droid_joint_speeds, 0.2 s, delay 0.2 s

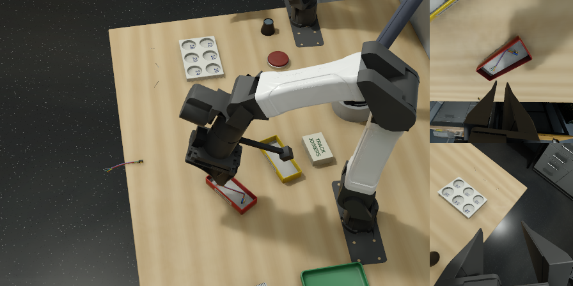R joints -44 -20 138 48 50 84, 312 -345 119, 58 33 -74, 74 -60 31, 75. L joints 20 -6 124 42 92 5, 322 208 59, 33 -8 -94, 25 97 0, 18. Camera 420 1035 1223, -6 -62 -78, -99 11 -1

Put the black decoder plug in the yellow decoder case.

[0.00, 0.00, 0.00, 0.00, 0.00, 0.00, 0.00, 0.12, 0.84, -1.02, 0.17, 0.18, 0.66, 0.77]
